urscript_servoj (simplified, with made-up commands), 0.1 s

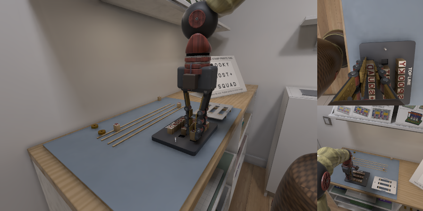R joints -38 -13 33 111 0 50 -74, 351 253 61, 0 -1 -100, 92 38 0, 17. Torso joints 91. Camera 68 533 261, 83 -47 -31, -50 -86 -3
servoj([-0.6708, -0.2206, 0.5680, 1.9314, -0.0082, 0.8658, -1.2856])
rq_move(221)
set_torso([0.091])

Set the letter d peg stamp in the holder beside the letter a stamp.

servoj([-0.6700, -0.2143, 0.5749, 1.9311, -0.0082, 0.8518, -1.2860])
rq_move(233)
